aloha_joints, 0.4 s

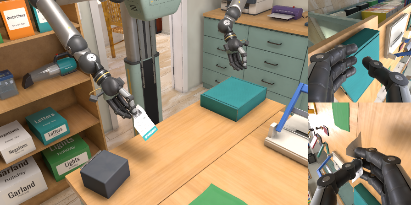R joints 47 98 -78 103 -9 5 -97, 541 -536 185, 74 18 -64, -62 -16 -77, 0, tips 0 -5 144, 23 1 145, 0 8 147, -23 3 145. L joints 82 55 -122 126 -6 -51 -78, 525 151 123, 69 -23 -69, 65 -21 73, 8, tips 0 14 145, 23 -13 146, 0 -12 146, -23 -12 146. Torso joints 882. Base. Camera 1220 -960 706, -67 52 -52, 64 76 -7
[1.423, 0.963, -2.136, 2.204, -0.111, -0.890, -1.366, 0.06, 0.000, 0.014, 0.145, 0.023, -0.013, 0.146, 0.000, -0.012, 0.146, -0.023, -0.012, 0.146, 0.815, 1.702, -1.358, 1.806, -0.157, 0.084, -1.690, 0.00, 0.000, -0.005, 0.144, 0.023, 0.001, 0.145, 0.000, 0.008, 0.147, -0.023, 0.003, 0.145, 0.882, 0.000, 0.000, 0.000]

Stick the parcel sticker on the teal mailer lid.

[1.458, 0.897, -2.047, 2.166, -0.418, -0.864, -1.083, 0.06, 0.000, 0.014, 0.145, 0.023, -0.012, 0.146, 0.000, -0.012, 0.146, -0.023, -0.012, 0.147, 0.804, 1.666, -1.331, 2.011, -0.176, -0.181, -1.627, 0.00, 0.000, -0.001, 0.143, 0.023, 0.002, 0.145, 0.000, -0.001, 0.143, -0.023, 0.003, 0.145, 0.882, 0.000, 0.000, 0.000]
